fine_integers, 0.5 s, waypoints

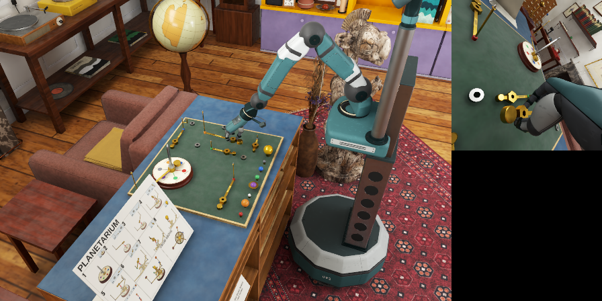R 553 230 75, 16 -17 -97, 74 67 0, 12, tips 16 27 124, 15 65 125, 7 44 67. Base. Camera -15 1523 1241, 32 -68 -66, -92 -39 -4
55265,22960,7473,11891,26689,-1370,1228,1600,2725,12394,1492,6533,12495,669,4373,6746,0,0,0

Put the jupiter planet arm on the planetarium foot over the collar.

57285,30184,15041,16638,26945,248,0,1698,4568,11834,1776,4675,11898,673,4426,6331,2,0,1
